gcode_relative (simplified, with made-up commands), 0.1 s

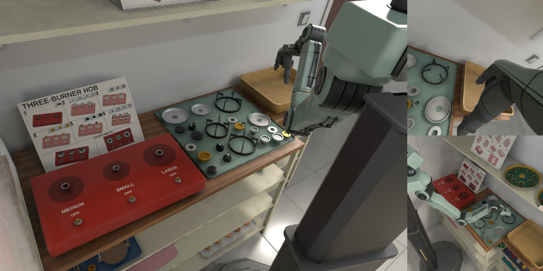R 680 -203 298, 0 0 -100, 100 -4 0, 75, tips 20 -10 148, 20 115 151, 8 53 90, -13 48 80. Base. Camera -385 467 909, 72 -23 -65, -22 -97 9

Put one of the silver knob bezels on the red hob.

G91 G1 X-4.5 Y0.1 Z-17.2 A0.1 B0.0 C-3.0 S64.3
M100 (thumb) 0.1 3.3 0.7
M100 (index) 0.1 -1.5 0.2
